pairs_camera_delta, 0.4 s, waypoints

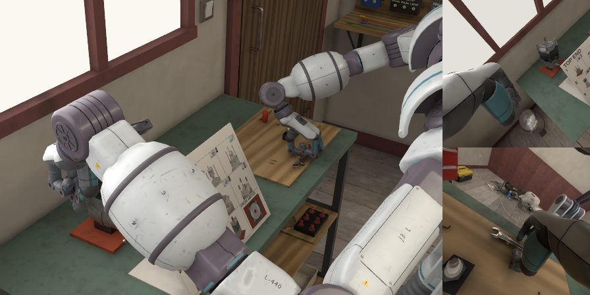R 284 34 1965, 3 87 49, 87 22 -44, 13, tips 24 35 133, 26 81 135, 9 54 93. L -265 103 1055, -3 86 51, 67 40 -63, 0, tips 29 -55 100, 26 -61 154, 8 -55 93. Base. Camera 1038, 3 -86 -51

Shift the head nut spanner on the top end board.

R: position x=+0 y=+3 z=+2 grip=+1 thumb thumb_x=+0 thumb_y=+0 thumb_z=+0 index index_x=+0 index_y=+0 index_z=+0 middle middle_x=-1 middle_y=+0 middle_z=+0 | L: position x=-1 y=+0 z=-1 rotation rx=+0.2 ry=+0.0 rz=+0.0 thumb thumb_x=+1 thumb_y=+0 thumb_z=+0 index index_x=+0 index_y=+1 index_z=+0 middle middle_x=+0 middle_y=+0 middle_z=+1 | base forward=+0 left=+0 turn_left=-0.1
